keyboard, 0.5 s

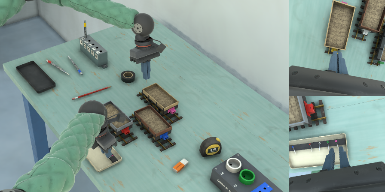R -78 1096 968, 17 97 16, 65 0 -76, 14. L 58 1041 1322, 12 96 -24, -79 -5 -60, 1. Camera 1144, 3 66 75, 100 -5 0

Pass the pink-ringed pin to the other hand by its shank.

R> f14 s4 k1 j1 L> d2 f11 w2 i1 l2 x1
